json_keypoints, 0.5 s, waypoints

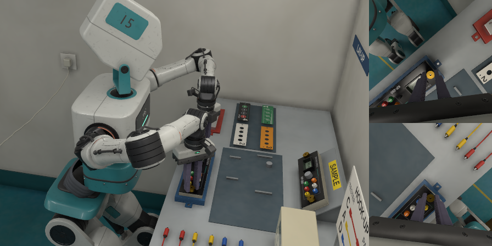R 345 -137 54, 0 0 -100, -82 -57 -1, 23. L 351 119 58, 0 0 -100, 54 84 0, 23. Base. Camera 461 -1283 955, -11 86 -50, 99 16 5
{"right": {"points": [344.5, -137.7, 174.2, 362.5, -124.9, 54.3, 327.3, -149.3, 54.1]}, "left": {"points": [351.3, 118.1, 177.7, 362.9, 136.7, 57.8, 339.8, 100.6, 57.6]}, "base": [0.0, 0.0, 0.000]}

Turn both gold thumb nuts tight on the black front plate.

{"right": {"points": [344.3, -137.3, 175.0, 365.3, -135.2, 55.1, 324.4, -138.5, 54.9]}, "left": {"points": [351.2, 118.8, 178.3, 369.1, 128.3, 58.3, 332.6, 109.7, 58.3]}}
